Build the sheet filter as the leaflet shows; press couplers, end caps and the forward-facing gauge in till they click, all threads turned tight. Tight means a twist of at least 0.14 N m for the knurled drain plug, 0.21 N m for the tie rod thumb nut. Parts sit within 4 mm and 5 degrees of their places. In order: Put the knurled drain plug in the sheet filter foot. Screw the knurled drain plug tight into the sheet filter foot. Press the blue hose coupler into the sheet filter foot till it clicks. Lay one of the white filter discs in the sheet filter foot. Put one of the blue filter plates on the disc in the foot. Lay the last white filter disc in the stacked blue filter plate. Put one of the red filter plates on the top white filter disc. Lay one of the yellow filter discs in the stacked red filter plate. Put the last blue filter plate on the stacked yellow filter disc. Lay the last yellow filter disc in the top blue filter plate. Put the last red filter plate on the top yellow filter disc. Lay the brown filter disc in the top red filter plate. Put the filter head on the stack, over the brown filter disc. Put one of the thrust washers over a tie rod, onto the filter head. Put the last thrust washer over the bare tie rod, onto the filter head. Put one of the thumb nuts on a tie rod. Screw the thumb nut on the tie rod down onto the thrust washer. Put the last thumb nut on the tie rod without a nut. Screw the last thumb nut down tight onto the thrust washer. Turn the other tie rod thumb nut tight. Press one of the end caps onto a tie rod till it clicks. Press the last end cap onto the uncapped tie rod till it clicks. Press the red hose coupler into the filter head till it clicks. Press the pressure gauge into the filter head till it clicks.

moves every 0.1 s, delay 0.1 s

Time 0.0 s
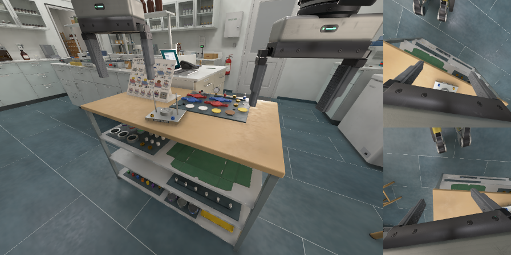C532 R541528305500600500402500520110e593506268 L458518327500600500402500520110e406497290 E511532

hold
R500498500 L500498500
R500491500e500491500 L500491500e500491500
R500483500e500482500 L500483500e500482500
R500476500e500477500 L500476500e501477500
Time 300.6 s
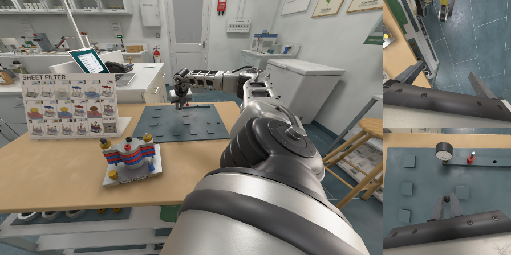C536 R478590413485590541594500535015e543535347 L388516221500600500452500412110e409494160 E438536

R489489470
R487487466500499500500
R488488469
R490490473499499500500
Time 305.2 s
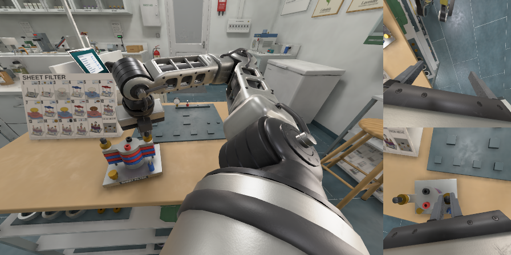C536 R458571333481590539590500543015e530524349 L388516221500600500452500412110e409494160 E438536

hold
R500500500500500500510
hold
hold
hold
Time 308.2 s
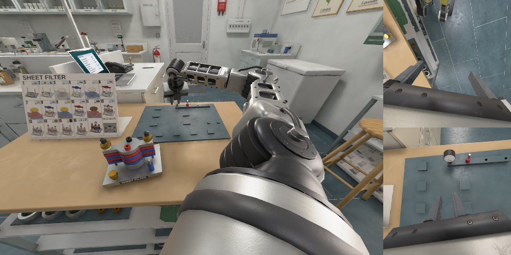C536 R475577406487584552597500525025e547536345 L388516221500600500452500412110e409494160 E438536

R512507531
R509506526502502500500
R511507531502502500500e490494503 Le500500501
R515510540502503500500
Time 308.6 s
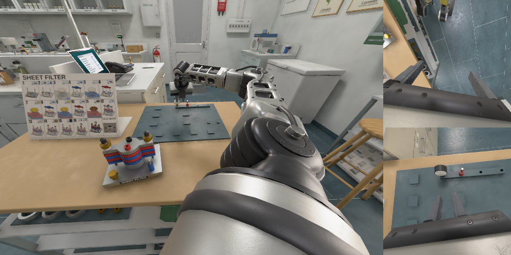C536 R481581421488583554598500522025e544536346 L388516221500600500452500412110e409494160 E438536

R518510547502503501500
R517512545502503501500
R512508535502503501500
R507504521
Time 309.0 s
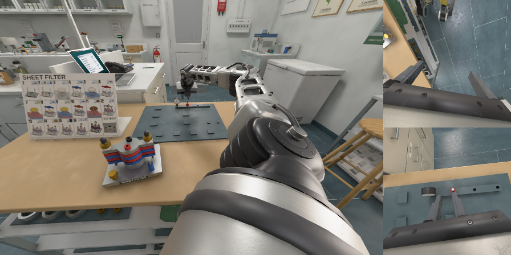C536 R488585439490582556598500518025e535533349 L388516221500600500452500412110e409494160 E438536

R503502509
R501501502501500500500
R500500500
R500500500
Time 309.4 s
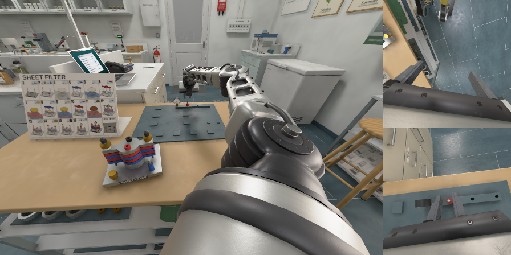C536 R490586445490581558599500517025e530534350 L388516221500600500452500412110e409494160 E438536

R500504500500500500497
R500512499
R501518499
R501518500
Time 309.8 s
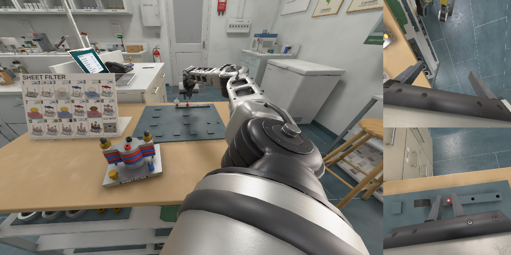C536 R490588445490581558599500516022e530535350 L388516220500600500452500412110e409494160 E438536

R500514500
R499507500
R500502500
R500500500
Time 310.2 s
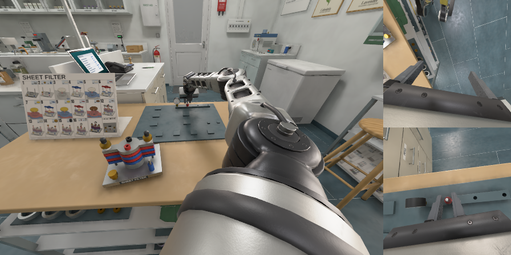C536 R490594444490581558599500516022e529536350 L388516221500600500452500412110e409494160 E438536

hold
R500500500500500500478
hold
hold
hold
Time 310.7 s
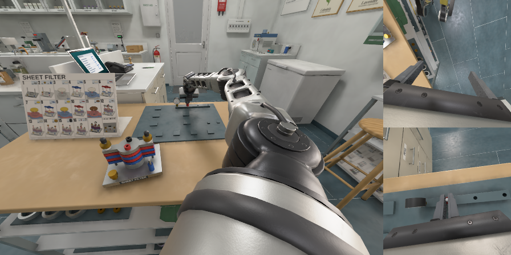C536 R490594444490581558599500516006e529536350 L388516221500600500452500412110e409494160 E438536

R500497500
R500489500500499500500
R497480494500498500500
R491476482500497500500
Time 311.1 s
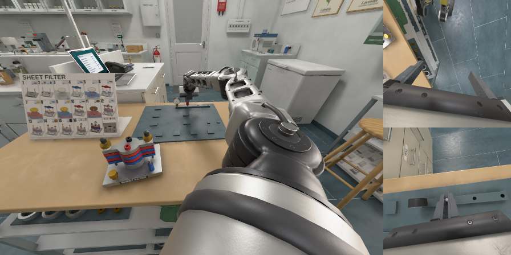C536 R490591444490581558598500517006e529536350 L388516221500600500452500412110e409494160 E438536

R487477475500497500500
R488485477500497500500
R488492478499497500500
R485494472499497500500
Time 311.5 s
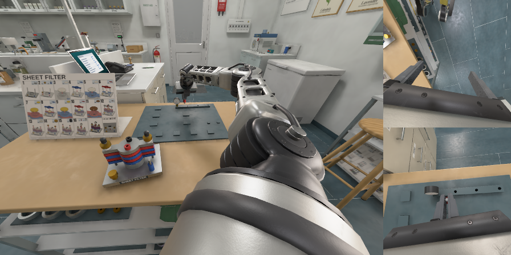C536 R485583435487581558598500522006e538534348 L388516221500600500452500412110e409494160 E438536

R481493465500497500500
R480492462500496500500
R482492466500496500500
R486495474499497500500
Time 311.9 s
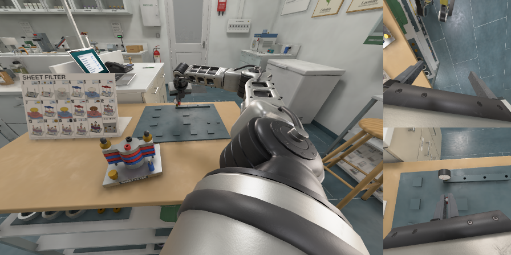C536 R477580420484581557596500527006e544535347 L388516221500600500452500412110e409494160 E438536

R487495476499497500500
R483493468500497500500
R481492462500496500500
R482492465500496500500
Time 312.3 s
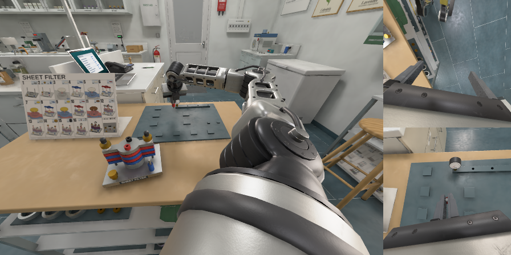C536 R469577405481581556595500532006e546535346 L388516221500600500452500412110e409494160 E438536

R485494471499497500500
R486495475499497500500
R486494473500497500500e495495500
R482492465500497500500e492493502
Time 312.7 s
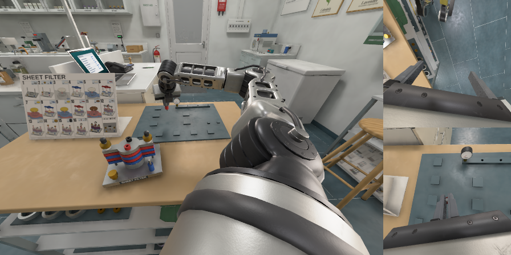C536 R464574395479581555593500536006e545535346 L388516221500600500452500412110e409494160 E438536

R480491461500496500500e489490502
R483494468499496499500e490493503
R486494475499497500500
R486495474499498500500
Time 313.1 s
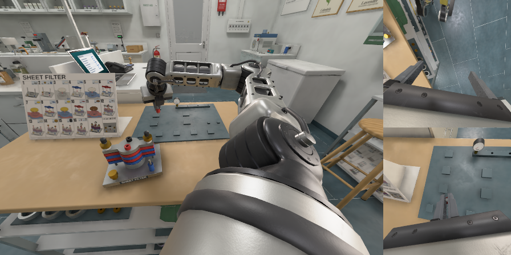C536 R456571381476581554591500541006e542532347 L388516220500600500452500412110e409494160 E438536

R483493468500497500500
R481492462500496500500
R481492463500496500500
R485494472500497500500
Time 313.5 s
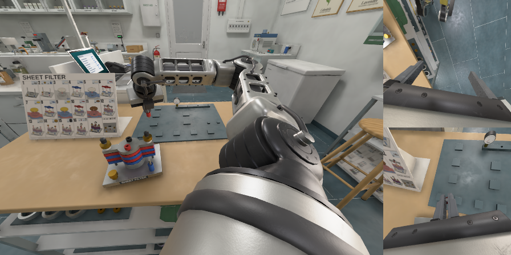C536 R448568366473581552589500545006e535529348 L388516221500600500452500412110e409494160 E438536

R489495476500497500500e486488500
R490494470500497500500e485487500
R490491461500496500500
R493492455499496500500
